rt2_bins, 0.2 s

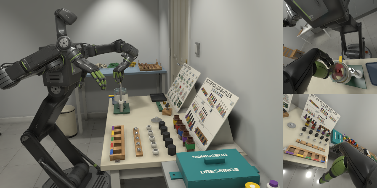R 364 -426 312, -1 0 -100, 100 0 -1, 96, tips 15 -12 123, 21 106 124, 4 106 125, -13 107 122, -28 104 102. L 335 130 203, -1 0 -100, 71 70 -1, 6, tips 15 -36 124, 23 -58 125, 6 -57 125, -10 -42 56, -22 -42 51. Base. Camera 806 -1506 597, -18 94 -28, 98 18 -3

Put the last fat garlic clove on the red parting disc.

0 128 127 128 128 128 128 0 128 128 128 128 128 128 128 128 128 128 128 128 128 128 128 120 119 116 129 127 115 255 128 128 128 128 128 128 128 128 128 128 128 128 128 128 128 128 128 128
